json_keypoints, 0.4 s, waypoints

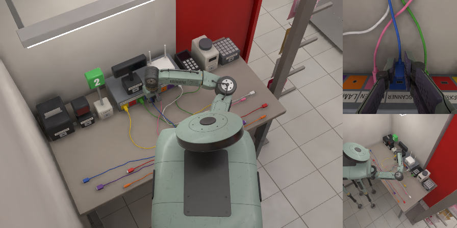R 604 253 49, 8 5 -100, -51 86 0, 16. Base. Camera -577 99 1771, 54 2 -84, 3 -100 -1
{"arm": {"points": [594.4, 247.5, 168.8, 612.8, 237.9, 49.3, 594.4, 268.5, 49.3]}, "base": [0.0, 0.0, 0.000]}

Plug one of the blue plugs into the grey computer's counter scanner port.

{"arm": {"points": [613.1, 258.5, 168.7, 627.5, 255.7, 49.2, 617.1, 272.7, 49.2]}}
